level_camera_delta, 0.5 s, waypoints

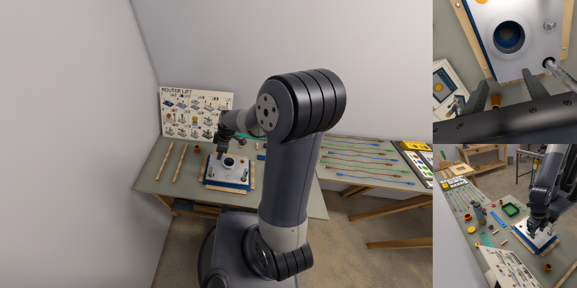R 17 597 416, -15 99 1, -11 -1 -99, 61. Base. Head 9 52. Camera 707, 0 79 62, 100 0 0

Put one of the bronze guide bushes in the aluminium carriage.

R373526581503487546492 B500500500 E499500
